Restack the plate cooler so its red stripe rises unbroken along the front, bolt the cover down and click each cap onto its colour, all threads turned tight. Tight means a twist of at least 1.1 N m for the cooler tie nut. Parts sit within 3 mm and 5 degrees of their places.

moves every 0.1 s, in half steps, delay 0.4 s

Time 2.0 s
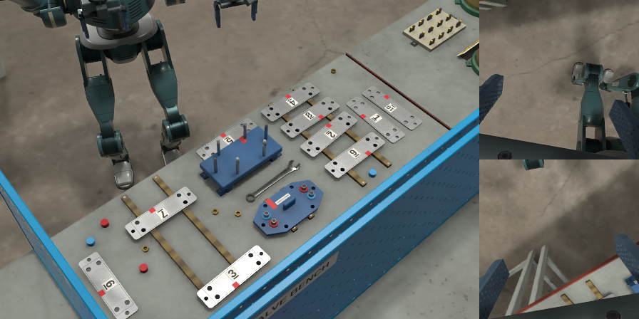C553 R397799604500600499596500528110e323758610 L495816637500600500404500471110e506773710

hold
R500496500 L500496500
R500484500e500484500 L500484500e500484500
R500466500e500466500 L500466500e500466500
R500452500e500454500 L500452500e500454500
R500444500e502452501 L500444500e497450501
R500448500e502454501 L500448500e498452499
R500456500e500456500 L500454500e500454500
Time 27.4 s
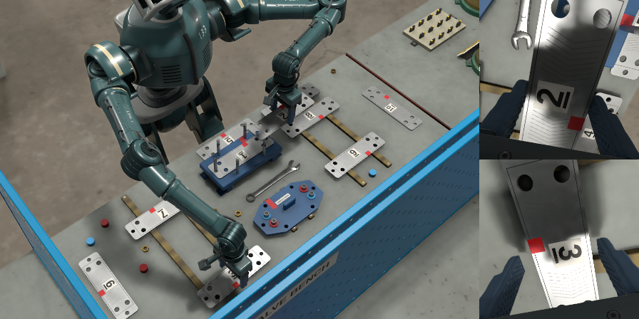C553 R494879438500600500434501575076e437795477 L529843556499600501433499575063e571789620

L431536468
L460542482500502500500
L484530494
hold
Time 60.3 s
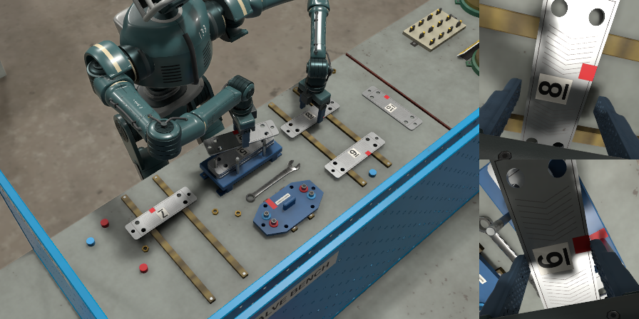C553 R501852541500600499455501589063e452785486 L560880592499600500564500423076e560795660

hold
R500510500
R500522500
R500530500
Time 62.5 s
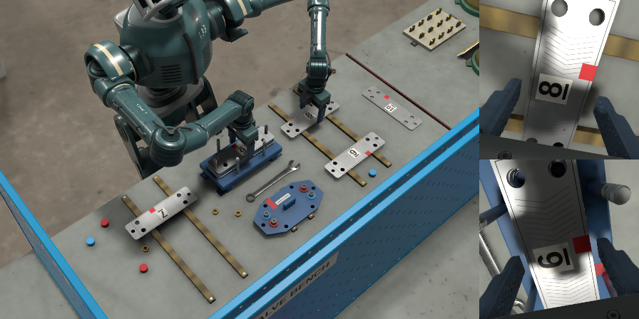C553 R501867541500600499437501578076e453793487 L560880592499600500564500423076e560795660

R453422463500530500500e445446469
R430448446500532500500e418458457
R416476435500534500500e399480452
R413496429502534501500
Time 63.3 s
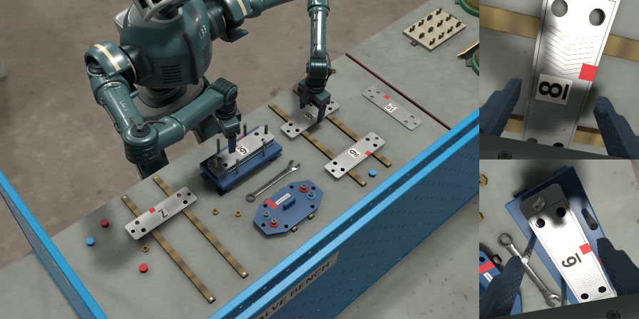C553 R487846531501600499462501592076e436780477 L560880592499600500564500423076e560795661

R419544435500534500500
R419548437499534502500e382520510
R422554440499534502500
R427558441500534500500
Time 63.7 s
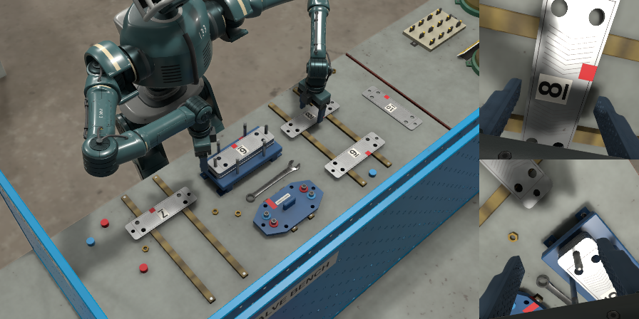C553 R469850517500600499486501599076e411783471 L560880592499600499564500423076e560795660

R431566445500534500500
R439570448499532502500
R457566464499528502500
R476556479500528500500
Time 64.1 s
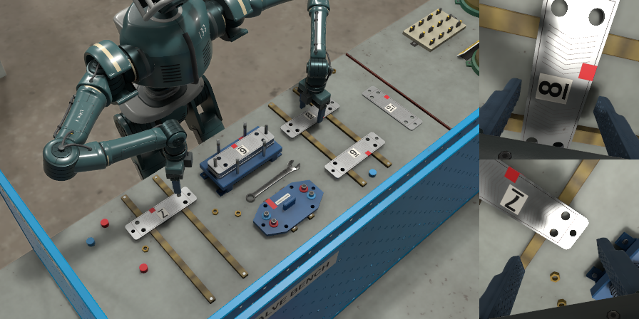C553 R452860504500600499510501599076e386788473 L560880592499600499564500423076e560795660

R491534492500558500500
R497514497500592500500
R502504501498610499500
R500504500500614500500e503502500
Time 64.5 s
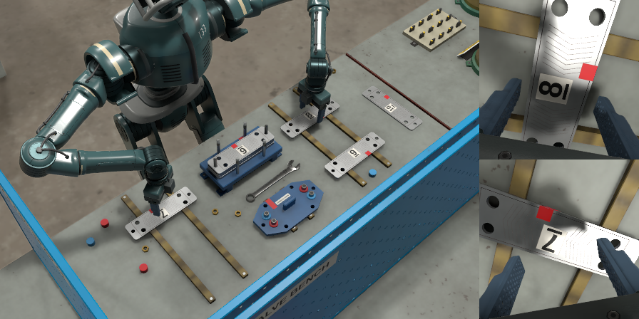C553 R440873494500600499533501595076e371793478 L560880592499600500564500423076e560795660

R500504500500616500500
R500504500500616500500
R502504501500618500500
R500504500500618500500
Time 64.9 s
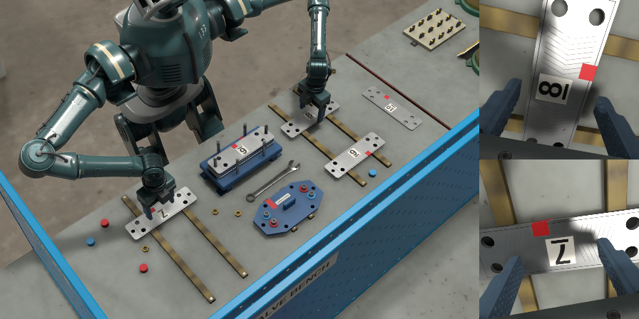C553 R438878493500600499578501563076e370796479 L560880592499600500564500423076e560795660

R500504500500616500500
R500504500500610500500e500504500
R500502500500570500500
R501500498500528500500
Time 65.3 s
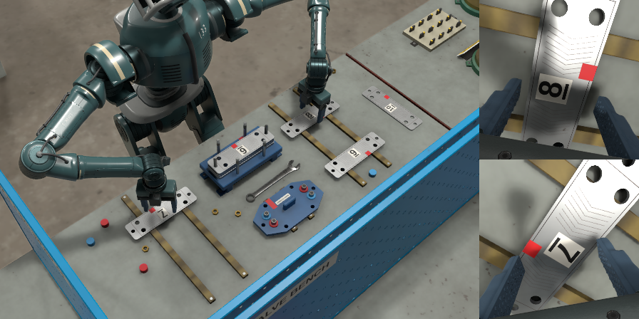C553 R438879493500600499599500484076e370797479 L560880592499600500564500423076e560795660

hold
hold
R500510503
R502518504
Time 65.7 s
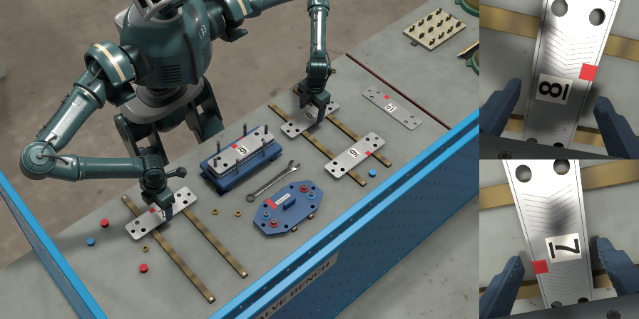C553 R438880492500600499565500424076e370798479 L560880592499600500564500423076e560795660

R500520503
R500518500
hold
hold
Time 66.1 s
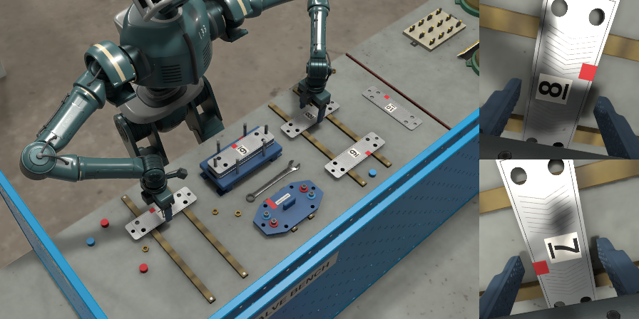C553 R438880493500600499563500422076e370799479 L560880592499600500564500423076e560795660

hold
R500500500498500499460
R500500500498500499460
R500500500500500500460
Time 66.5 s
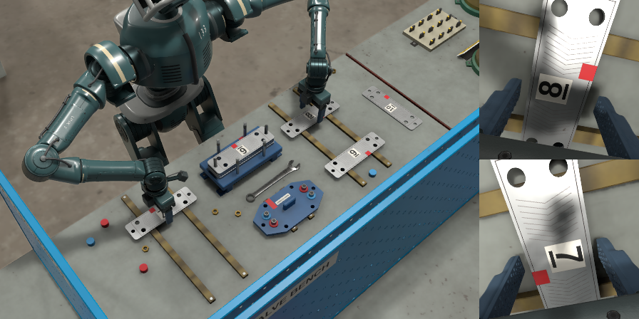C553 R438884493499600499563500423076e371800479 L560880592499600500564500423076e560795660

R500500500500500500490
R500500500500500500490
R500500500500500500490
hold
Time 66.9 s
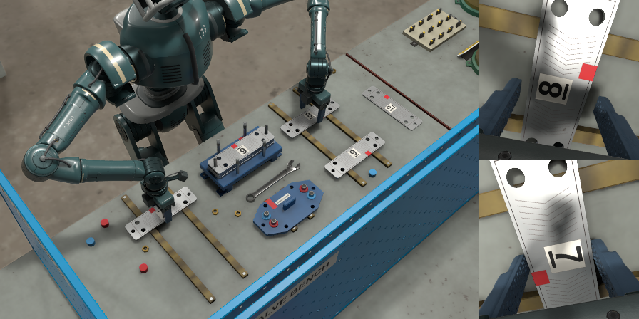C553 R439884493500600499563499423064e371800479 L560880592499600500564500423076e560795660

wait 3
R502476501
R506450505
R515422510
R524404518
R535398527
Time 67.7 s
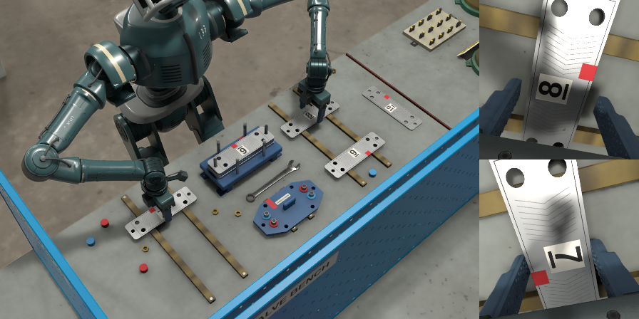C553 R439884493500600499563499423063e371800479 L560880592499600500564500423076e560795660

R544404535e549468476
R556414542e571466468
R564424548e591468469 Le500500500
R572440558e610474472
